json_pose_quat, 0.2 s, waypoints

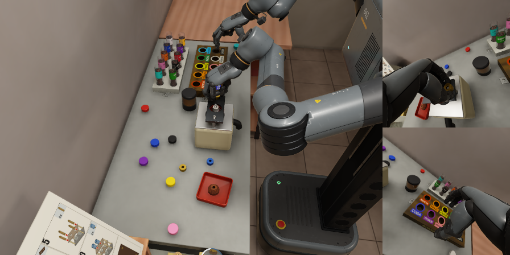R 490 -261 997, 1 0 -100, 100 -1 1, 73, tips 17 2 123, 28 91 125, 6 91 125, -13 40 67. L 511 2 977, 0 0 -100, -92 -40 0, 20, tips 16 -27 124, 25 -64 125, 6 -63 125, -13 -40 67. Base. Camera 472 717 1642, 12 -64 -76, -99 -16 -2
{"right": {"position": [0.490, -0.261, 0.997], "rotation": [0.004, 0.709, 0.705, 0.005], "gripper": 0.073, "thumb": [0.017, 0.002, 0.123], "index": [0.028, 0.091, 0.125], "middle": [0.006, 0.091, 0.125], "ring": [-0.013, 0.040, 0.067]}, "left": {"position": [0.511, 0.002, 0.977], "rotation": [0.000, -0.836, 0.549, -0.001], "gripper": 0.020, "thumb": [0.016, -0.027, 0.124], "index": [0.025, -0.064, 0.125], "middle": [0.006, -0.063, 0.125], "ring": [-0.013, -0.040, 0.067]}, "base": [0.000, 0.000, 0.000]}

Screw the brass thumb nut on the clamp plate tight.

{"right": {"position": [0.490, -0.260, 0.996], "thumb": [0.017, 0.002, 0.124], "middle": [0.006, 0.092, 0.125]}, "left": {"position": [0.512, 0.003, 0.975], "rotation": [0.003, -0.841, 0.542, -0.001], "gripper": 0.016, "thumb": [0.016, -0.028, 0.124], "index": [0.025, -0.063, 0.124], "middle": [0.006, -0.058, 0.125], "ring": [-0.013, -0.040, 0.066]}}
